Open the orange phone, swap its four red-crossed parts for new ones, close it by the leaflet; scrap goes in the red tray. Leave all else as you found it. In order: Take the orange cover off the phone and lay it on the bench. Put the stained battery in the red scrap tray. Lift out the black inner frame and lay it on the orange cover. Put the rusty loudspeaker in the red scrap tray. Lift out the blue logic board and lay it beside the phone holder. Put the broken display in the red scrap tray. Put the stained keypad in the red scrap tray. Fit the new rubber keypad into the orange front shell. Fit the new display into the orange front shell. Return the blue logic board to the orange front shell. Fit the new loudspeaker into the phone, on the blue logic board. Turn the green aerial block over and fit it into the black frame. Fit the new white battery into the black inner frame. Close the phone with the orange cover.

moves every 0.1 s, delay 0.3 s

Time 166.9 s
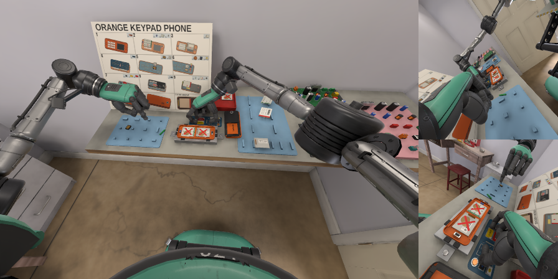C553 R494609349500596473400500499027t516518607i516576608m507545562r490543556l478542551e556553293 L445592341539592496408539506000t521456580i517452625m506456574r490460566l478461560e394570267 E505546

hold
R500500500
hold
hold
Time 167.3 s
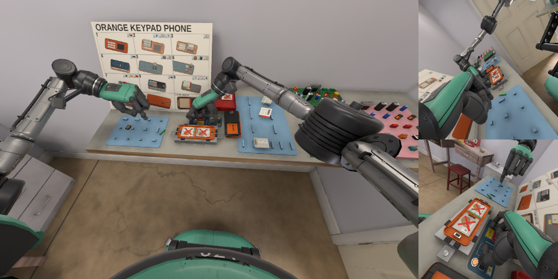C553 R494609349500596473400500499027t516518607i516576608m507545562r490543556l478542551e556553293 L445592341539592496408539506000t521456580i517452625m506456574r490460566l478461560e394570267 E505546

hold
Li500499500
Lt507493504i498484504m500500505r500500501
Lt521478508i499452502m499489532r500501515l500501506
Lt530465506i502425487m497446551r497475547l497494527
Lt529458496i506425471m498402528r494424548l487458544
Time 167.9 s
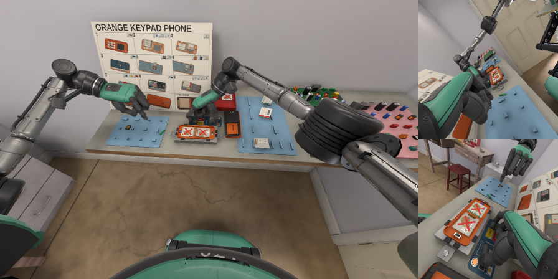C553 R494609349500596473400500499027t516518607i516576608m507545562r490543556l478542551e556553293 L445592341539592496408539506000t521456580i517452625m506456575r490460566l478461560e394570267 E505546

Lt516459483i510448470m500403494r493402519l480424524
Lt507474483i509476481r495419484l485425497
Lt502488488i505492492m501489492r499471486l496460486
Lt498499500i503498498m500506505r500494495l500491494
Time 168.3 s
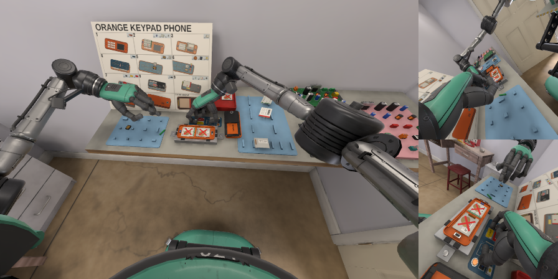C553 R494609349500596473400500499027t516518607i516576608m507545562r490543556l478542551e556553293 L445592341539592496408539506023t556416587i519373613m503383625r485414621l467442600e394570267 E505546

Lt496509511i502509507m500552521r502528515l501507506
Lt489516518i503521515m500595497r505578508l507540514
Lt480520517i503520514m501595456r507597469l516574491
Lt478515511i501515509m502556442r505569443l517568461
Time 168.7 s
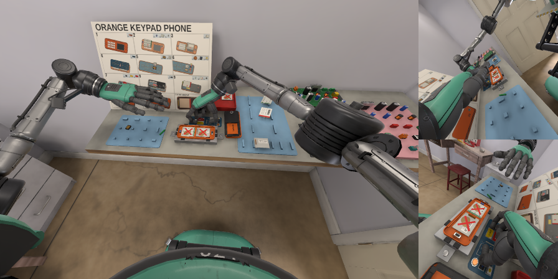C553 R494609349500596473400500499027t516518607i516576608m507545562r490543556l478542551e556553293 L445592341539592496408539506024t559398574i527361602m505357612r483363605l459384592e394570267 E505546

Lt484509505i500509505r503524448l516535454
Lt494503500i499508504l507506473
Lt499502500m500500493l500500492
L501501500t500502500m500499495r500500498l500500497
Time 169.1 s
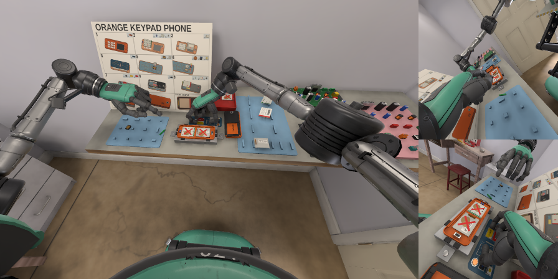C553 R494609349500596473400500499027t516518607i516576608m507545562r490543556l478542551e556553293 L445592341539592496408539506000t536419594i529383618m506460574r490463573l477462574e394570267 E505546

L505508500r500499499l500500498
L511517499500501499500l500500498
L516524499l500500498
L517527499501501499500
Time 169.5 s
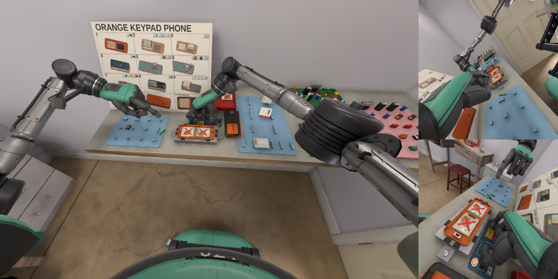C553 R494609349500596473400500499027t516518607i516576608m507545562r490543556l478542551e556553293 L445592341539592496408539506000t533421594i529390621m506460564r491463559l478463558e395571267 E505546

L515524499
L511519499501500499500l500499499
L508515499
L504511500
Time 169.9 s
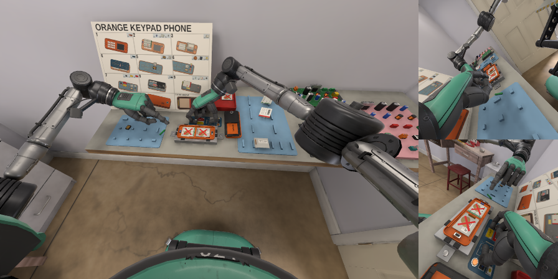C553 R494609349500596473400500499027t516518607i516576608m507545562r490543556l478542551e556553293 L452603341540592496409540507000t533422595i529390621m506460564r491462559l478463556e398575267 E505546

L502508500
L501505500
L501502500
L501501500
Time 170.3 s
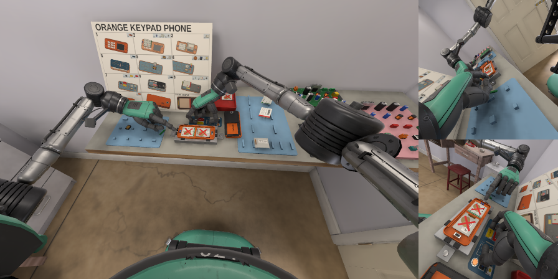C553 R494609349500596473400500499027t516518607i516576608m507545562r490543556l478542551e556553293 L455609341541591497409541508000t533422595i529390621m506460564r491462559l478462555e400577266 E505546

hold
Li500501500
hold
L502501500i500502500
L503501500
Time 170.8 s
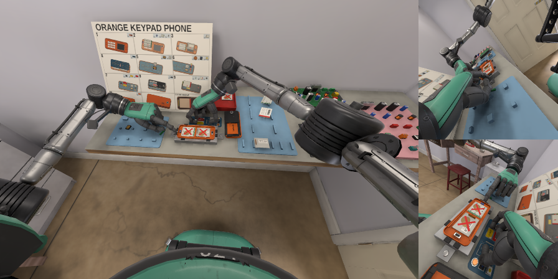C553 R494609349500596473400500499027t516518607i516576608m507545562r490543556l478542551e556553293 L455610341541591497409541508000t533422595i529389621m506460564r491462559l478462555e400577266 E505546

L503501499i500502501
L503502499i500503501
L503502500i500502501
hold
L503503499i499502501
L504503499i499501501
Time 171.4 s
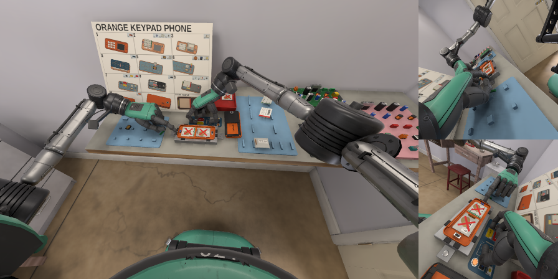C553 R494609349500596473400500499027t516518607i516576608m507545562r490543556l478542551e556553293 L456610341542591497410542508000t533422595i529391621m506460564r491462559l478462555e401578267 E505546

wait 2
L504503500
Li499500500
hold
L503504500i499499500
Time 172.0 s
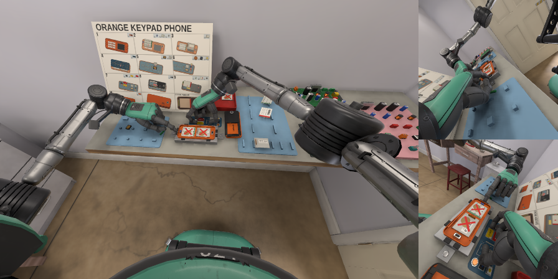C553 R494609349500596473400500499027t516518607i516576608m507545562r490543556l478542551e556553293 L456610340542591497410542508000t533422595i529391622m506460564r491462559l478462555e401578267 E505546

hold
hold
Rt500503499i500497499 L503503500i499500500
Rt500500499i500499500 L504503500
